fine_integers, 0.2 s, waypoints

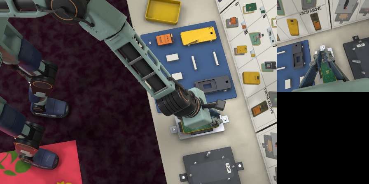R 756 -67 864, 46 19 -87, 38 -93 0, 14. Camera 654 -508 2194, -10 34 -94, 98 18 -4
75642,-6702,86420,-28883,-5686,-7655,1368

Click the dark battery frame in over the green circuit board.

75546,-6472,87420,-28810,-5671,-7837,5367
